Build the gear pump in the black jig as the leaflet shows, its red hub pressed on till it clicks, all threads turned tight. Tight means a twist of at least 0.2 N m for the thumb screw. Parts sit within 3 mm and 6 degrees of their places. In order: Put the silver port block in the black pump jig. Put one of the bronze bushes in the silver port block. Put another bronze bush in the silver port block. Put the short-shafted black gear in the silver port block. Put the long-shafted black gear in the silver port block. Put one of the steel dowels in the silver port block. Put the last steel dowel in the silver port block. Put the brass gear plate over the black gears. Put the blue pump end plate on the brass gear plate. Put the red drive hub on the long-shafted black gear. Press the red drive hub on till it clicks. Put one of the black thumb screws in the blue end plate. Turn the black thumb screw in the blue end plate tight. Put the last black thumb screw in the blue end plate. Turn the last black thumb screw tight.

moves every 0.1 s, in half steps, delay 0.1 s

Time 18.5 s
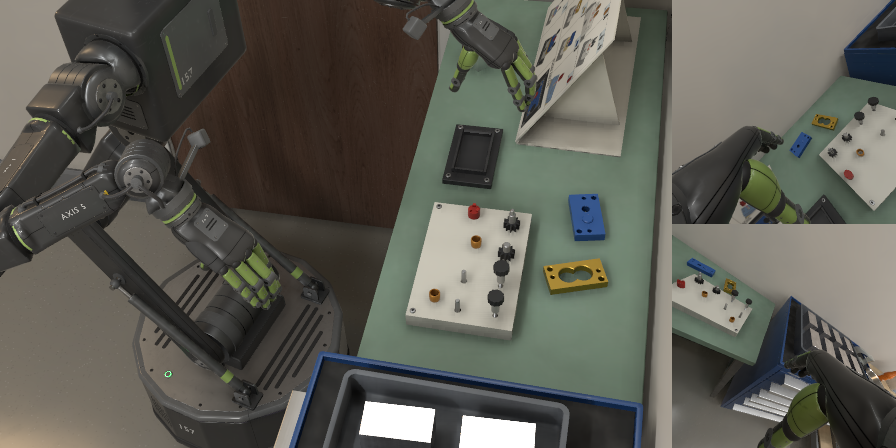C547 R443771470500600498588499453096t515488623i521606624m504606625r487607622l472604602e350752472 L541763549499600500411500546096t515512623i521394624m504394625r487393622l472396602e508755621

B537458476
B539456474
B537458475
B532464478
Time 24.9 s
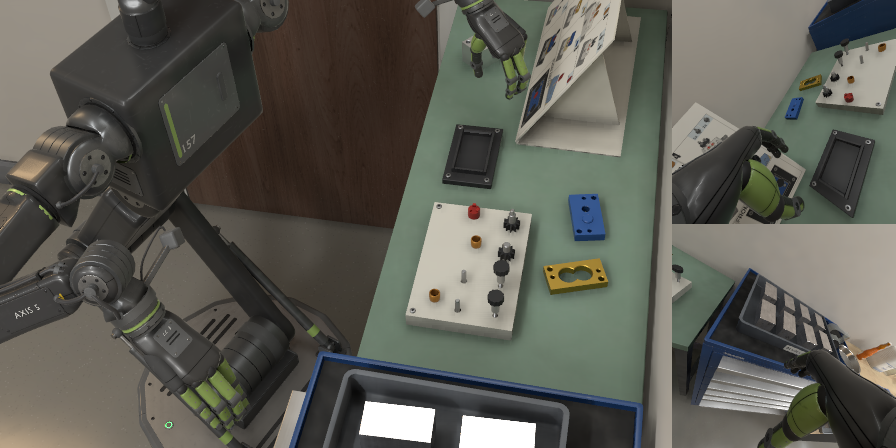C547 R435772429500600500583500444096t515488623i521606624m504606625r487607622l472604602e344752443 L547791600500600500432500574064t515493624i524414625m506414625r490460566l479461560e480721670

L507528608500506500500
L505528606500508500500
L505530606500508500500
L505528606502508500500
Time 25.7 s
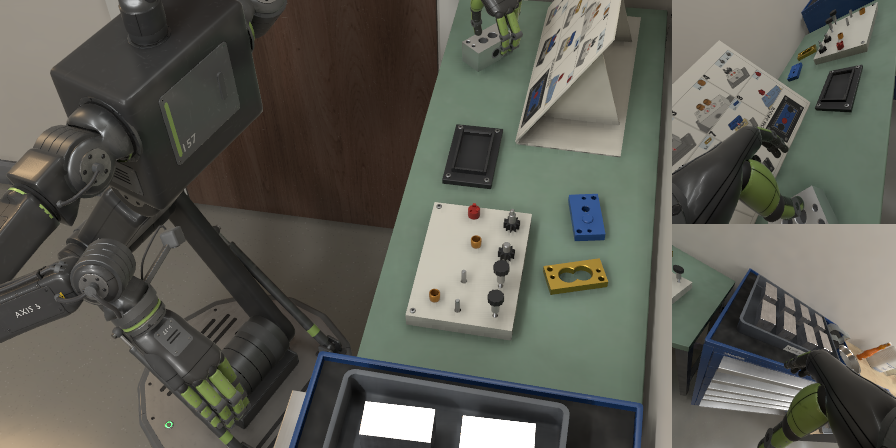C547 R435772430500600500583500444096t515488623i521606624m504606625r487607622l472604602e344752443 L551804648500600500440500580064t515493624i524414625m506414625r490460566l479461560e470729677

L502512544500504500500
L501506522
hold
hold
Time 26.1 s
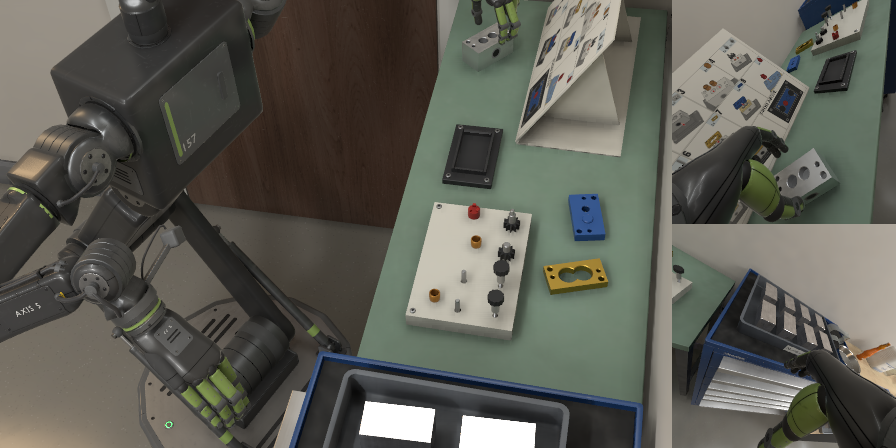C547 R435772430500600499583500444096t515488623i521606624m504606625r487607622l472604602e344752443 L551806654500600499442501581064t515493624i524414625m506414625r490460566l479461560e471731677

hold
hold
hold
L500496500
hold
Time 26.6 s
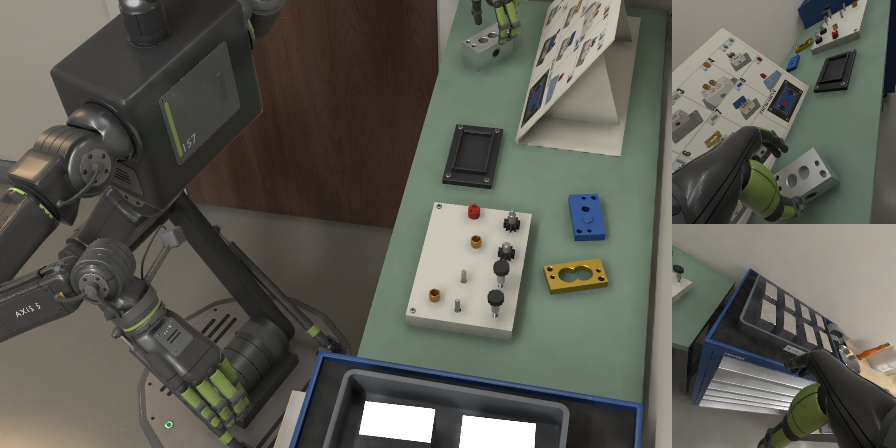C547 R435772430500600499583500444096t515488623i521606624m504606625r487607622l472604602e344752443 L551806654500600500442500581064t515493624i524414625m506414625r490460566l479461560e471731677

L498496498
L498498498
hold
L498504500t500494500i500505500m500505500
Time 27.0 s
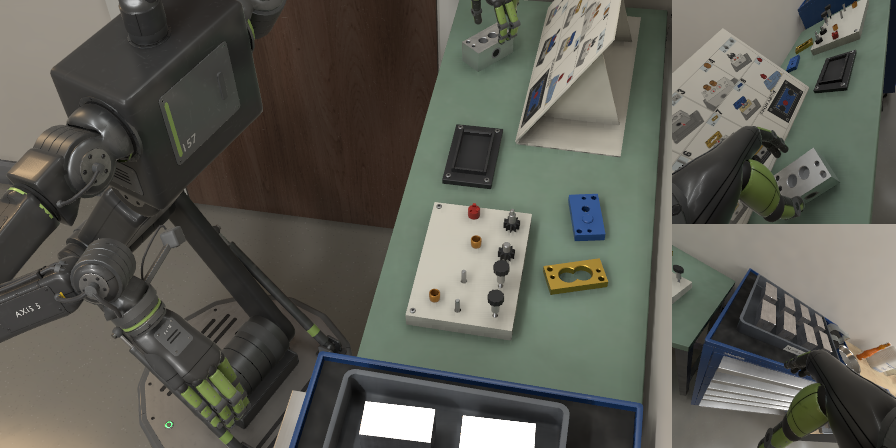C547 R435772430500600499583500444096t515488623i521606624m504606625r487607622l472604602e344752443 L551806654500600500442500581064t515493624i524414625m506414625r490460566l479461560e470731677

L490518498502500500500
L486528499t500499500i501500500m500501500
L492528498t500492500i500504500m500504500r500500499l500500499
L498522498t500498500i500502500m500502500r500500499
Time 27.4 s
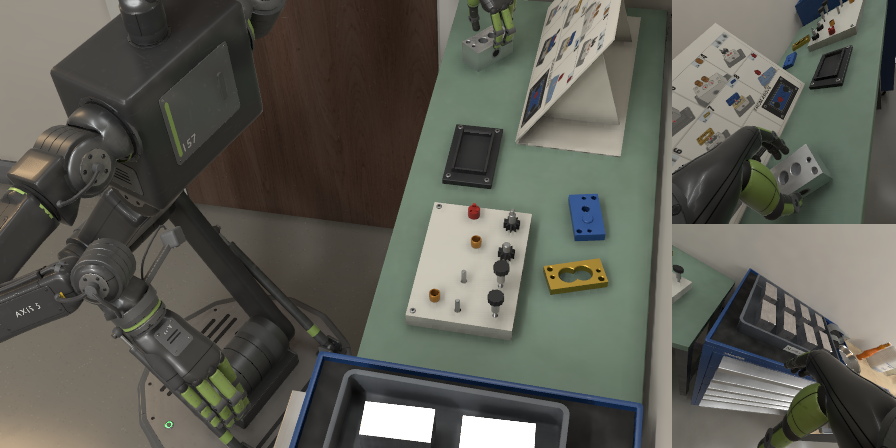C547 R435772430500600499583500444096t515488623i521606624m504606625r487607622l472604602e344752443 L549811654500600500442500581055t515488624i524417625m506418625r490460566l479461560e470731677

L500514498t500496500i500505500m500505500r500501500
L500508498t500490499i499506500m500506499r500500499
Lt502475495i499512498m500512497r500500497l500500498
Lt502470492i499514497m500514496l501500497
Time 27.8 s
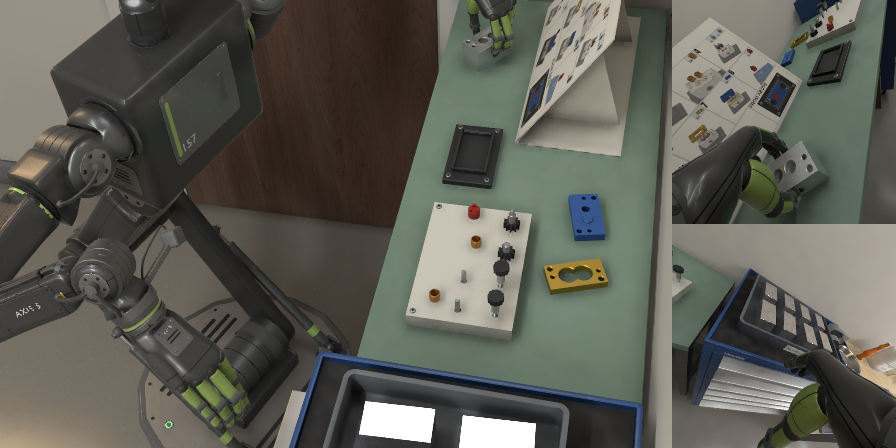C547 R435772430500600499583500444096t515488623i521606624m504606625r487607622l472604602e344752443 L549813654500600500442500581045t515483624i523422625m506422625r490460565l479461558e471732677

Lt502472493m500513497r500500497
Lt504463487i498519496m499518494r500500497l501499497
L500498498t504461487i498520496m499519494r500500497
Lt504459485i498523495m499522493r500500497l500500498
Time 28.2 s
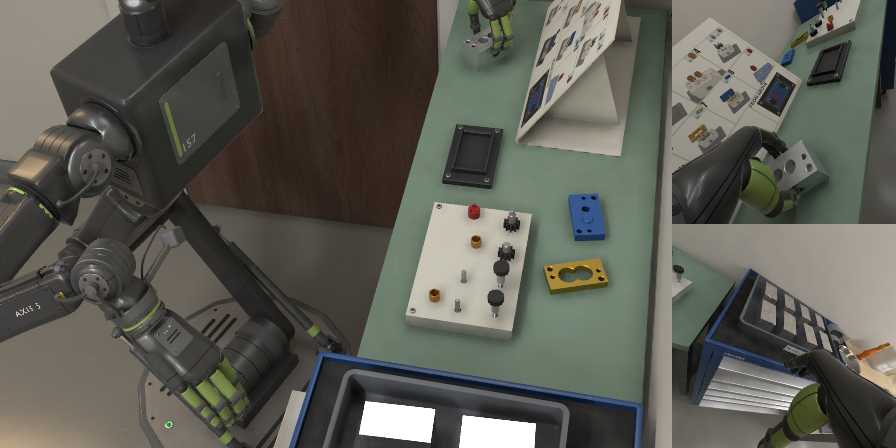C547 R435772430500600499583500444096t515488623i521606624m504606625r487607622l472604602e344752443 L549813654500600501442500581044t515481624i523423625m506423625r490460561l479460555e471732677

Lr500499497l500500498
Ll500500498
Lr500499498l500499498
hold
Lr499499499l500499499
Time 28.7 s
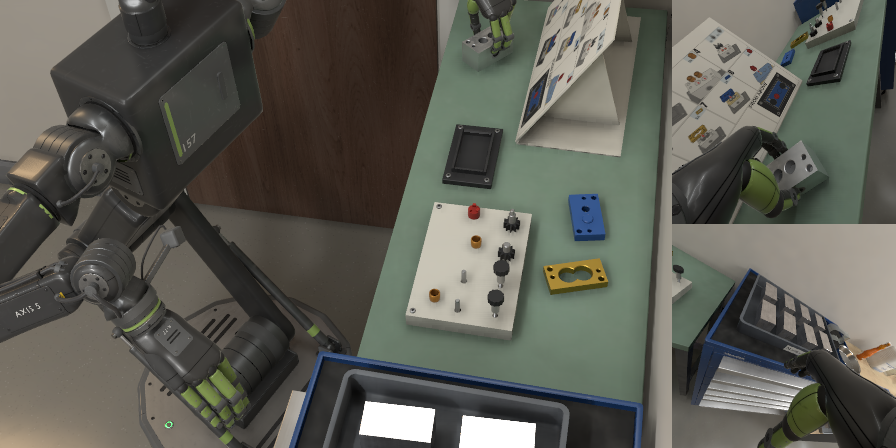C547 R435772430500600499583500444096t515488623i521606624m504606625r487607622l472604602e344752443 L549813654500600501442499581043t515482624i524423625m506423625r490459557l479459552e471732677

Le498510502
Le492522506
Lt504458484r500499499l500499499e490522506
L500498500e494518504
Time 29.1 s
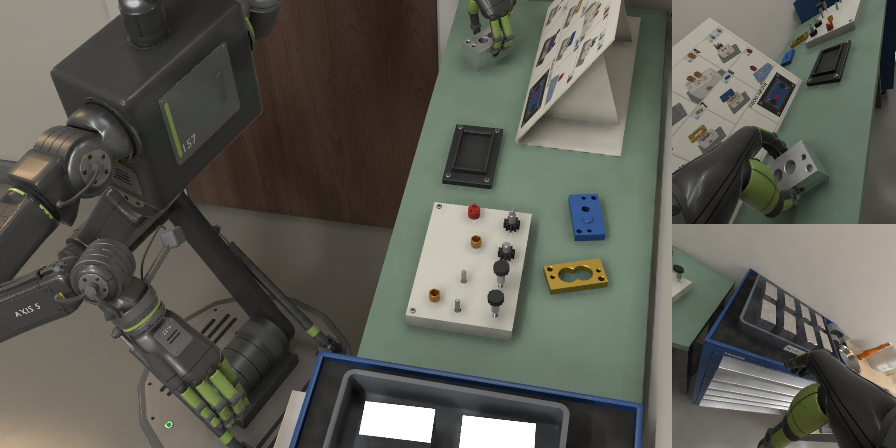C547 R435772430500600499583500444096t515488623i521606624m504606625r487607622l472604602e344752443 L549813654500600500442500581043t515482624i524423625m506423625r490458556l478458551e470735678

L500492500e490516504
L500476500e490510504
L498460490500498500500e484498505
L492450464500490500500t504460485i498522495m500521493r500499500e478486505
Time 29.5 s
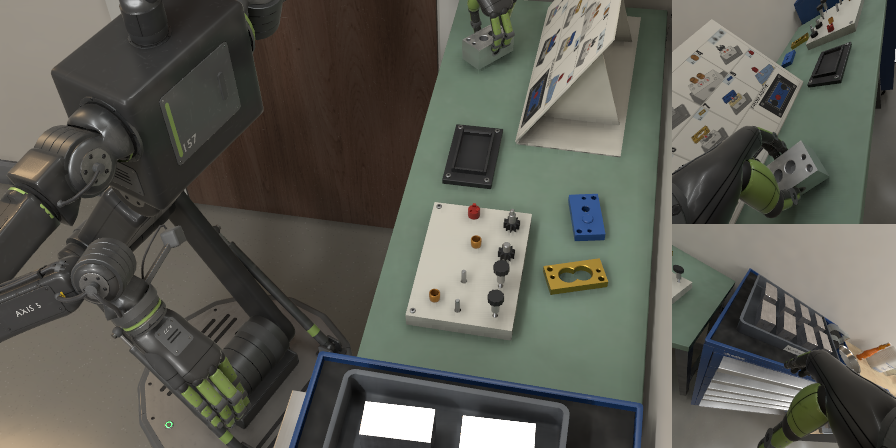C547 R435772430500600499583500444096t515488623i521606624m504606625r487607622l472604602e344752443 L549810654499600501441499581043t515482624i524423625m506423625r490458556l478458551e467737679

L487450437500484500500
L482468415500478500500
L482484405500474500500
L482490401500472500500t504461486i498521495m499520494
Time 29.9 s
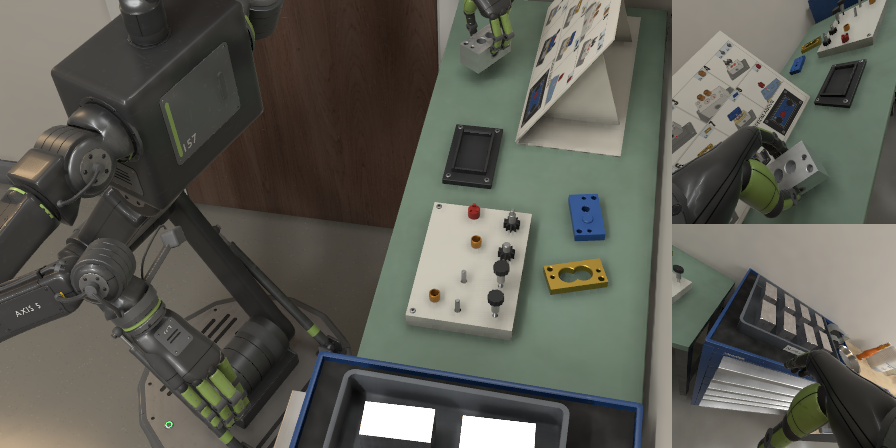C547 R435772430500600499583500444096t515488623i521606624m504606625r487607622l472604602e344752443 L545804635499600501428499569043t515482624i524423625m507423625r490457556l478458551e464731679

L482490403500472500500
L482490405498474500500e527472485
L482492407498476500500e532494489
L482490407498474500500e540514488
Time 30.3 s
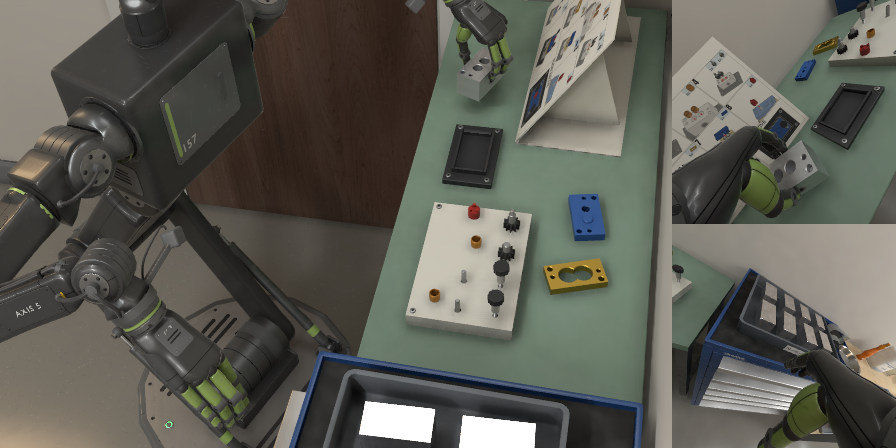C547 R435772430500600499583500444096t515488623i521606624m504606625r487607622l472604602e344752443 L542803617499600501418499557043t515482624i524423625m507423625r490457556l478458551e470725676

L482490405500474500500e547530488
L482490403500472500500t503462487i498520496
L482490403498472500500
L484488405498472498500
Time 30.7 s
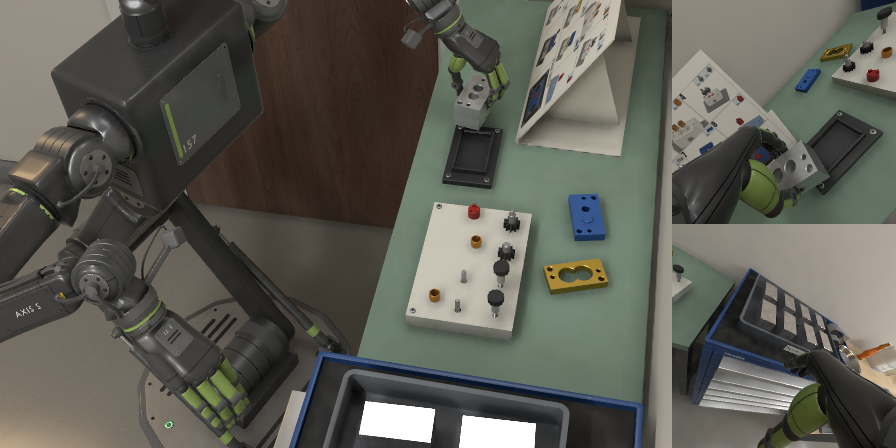C547 R435772430500600499583500444096t515488623i521606624m504606625r487607622l472604602e344752443 L538802596499600501408498539043t515481624i524423625m507423625r490457556l478458551e482735672

L484492411500474498500
L487504433500482500500
L490516460500490500500m499519494
L495514486500494500500
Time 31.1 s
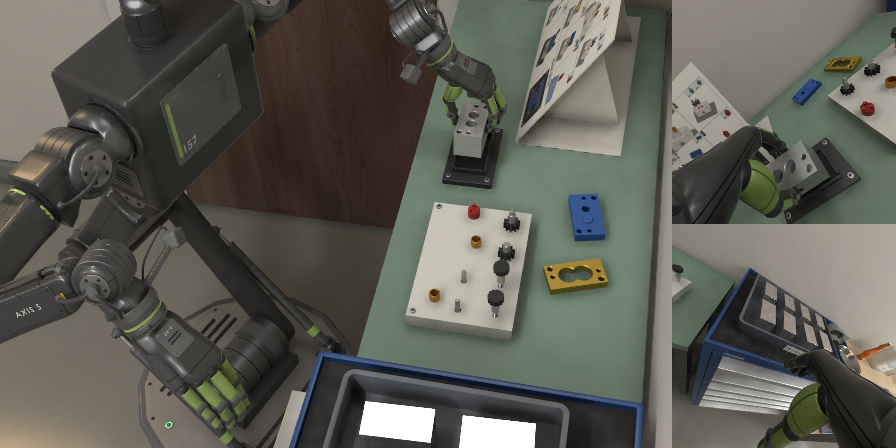C547 R435772429500600500583500444096t515488623i521606624m504606625r487607622l472604602e344752443 L535804581500600501403499526043t515481624i524423625m507423625r490457556l478458551e496749663

L496502498
hold
hold
hold
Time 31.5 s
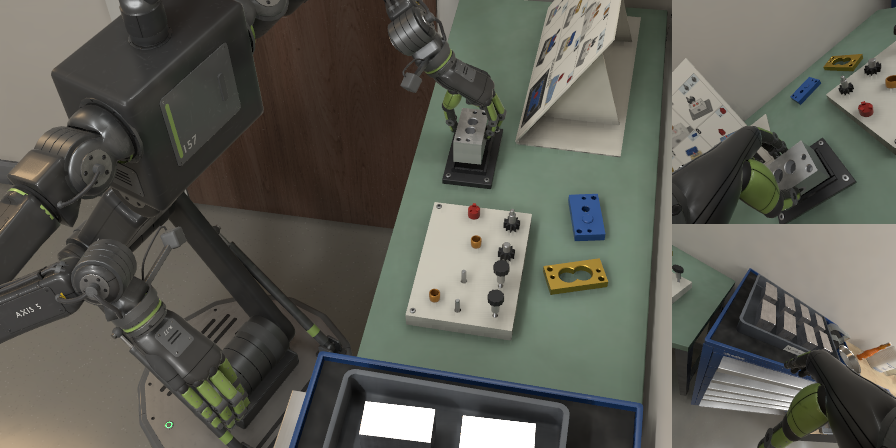C547 R435772429500600500583500444096t515488623i521606624m504606625r487607622l472604602e344752443 L535805581499600501403499525043t515481624i524423626m506423625r490457556l478458551e497750662

hold
L502502500504500498500
L506508500506500498500
L504508498
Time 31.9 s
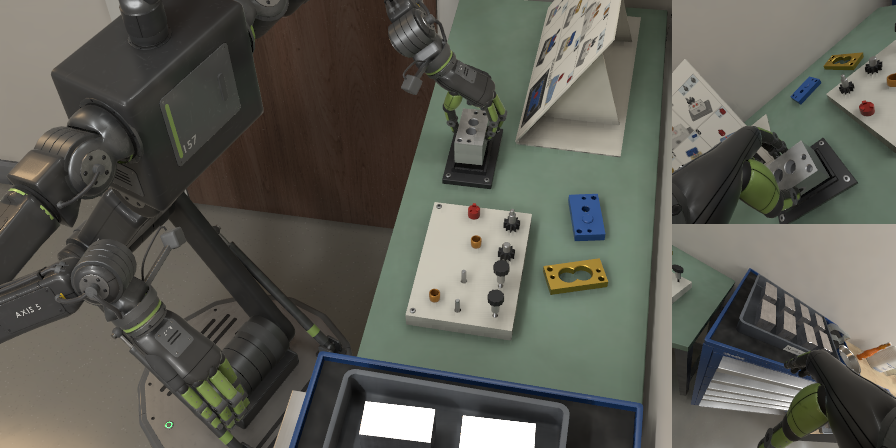C547 R435772429500600500583500444096t515488623i521606624m504606625r487607622l472604602e344752443 L536806581500600503403499525043t515481624i524423626m506423625r490457556l478458551e498751661

L500502500
L498502500
L498504502
L498506500
